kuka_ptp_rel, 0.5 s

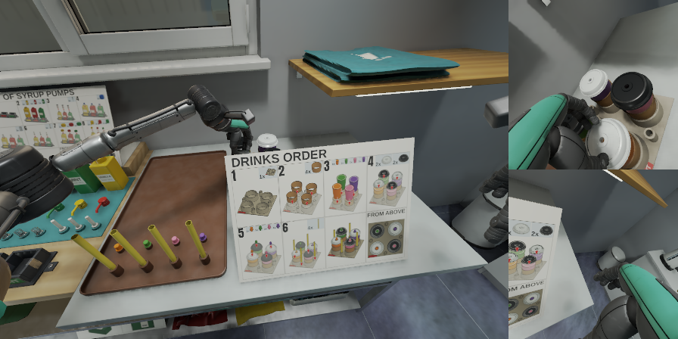R joints 76 77 -48 136 64 -101 76, 426 -284 235, 0 0 -100, 89 -46 0, 96, tips 15 -12 123, 21 106 124, 4 106 125, -13 107 122, -28 104 102. L joints 84 53 -71 95 63 -65 32, 614 208 149, 1 -1 -100, -98 21 -1, 42, tips 15 -19 124, 23 -76 125, 6 -76 125, -10 -40 66, -22 -38 59. Torso joints 224. Base. Camera 151 24 484, 73 23 -64, 27 -96 -4

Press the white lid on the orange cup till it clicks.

R: PTP_REL {A1 0.05, A2 -0.54, A3 -0.16, A4 -0.46, A5 -0.28, A6 -0.21, A7 -0.15}
L: PTP_REL {A1 -1.41, A2 -0.46, A3 -0.52, A4 -1.16, A5 -0.90, A6 1.48, A7 -0.36}
L: GRIP(43.3)
